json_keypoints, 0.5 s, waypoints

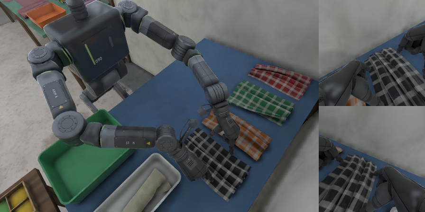R 685 -92 39, 4 25 -97, 99 -17 0, 69, tips 15 -11 123, 15 103 125, 6 43 74, -10 40 66, -22 39 60. L 694 47 38, -3 -26 -97, -99 12 0, 68, tips 15 11 123, 15 -101 125, 6 -43 74, -10 -41 66, -22 -39 59. Base. Camera 779 -311 740, -48 39 -79, 74 66 -12
{"right": {"points": [680.0, -122.8, 155.0, 641.2, -85.0, 39.1, 729.0, -99.9, 39.0], "thumb": [14.8, -10.8, 123.4], "index": [15.4, 102.9, 124.7], "middle": [6.3, 43.5, 74.1], "ring": [-9.8, 39.8, 66.3], "little": [-21.5, 39.3, 59.6]}, "left": {"points": [698.3, 77.7, 154.1, 650.8, 52.2, 38.3, 737.8, 41.6, 38.1], "thumb": [14.8, 10.6, 123.5], "index": [14.9, -100.7, 125.3], "middle": [6.5, -43.4, 74.3], "ring": [-9.7, -40.6, 65.8], "little": [-21.5, -39.3, 59.3]}, "base": [0.0, 0.0, 0.000]}

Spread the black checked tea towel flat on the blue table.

{"right": {"points": [680.0, -122.4, 129.4, 641.2, -84.6, 13.4, 729.1, -99.5, 13.4], "thumb": [14.8, -10.9, 123.6], "index": [15.3, 103.9, 124.6], "middle": [6.1, 43.4, 74.8], "little": [-21.2, 39.2, 60.0]}, "left": {"points": [698.0, 77.9, 128.6, 651.5, 52.6, 12.3, 738.5, 42.1, 12.8], "thumb": [14.7, 10.7, 123.6], "index": [15.2, -102.9, 124.6], "middle": [5.7, -43.4, 74.1], "ring": [-9.8, -40.6, 65.1], "little": [-21.3, -39.3, 59.4]}, "base": [0.1, 0.0, 0.000]}
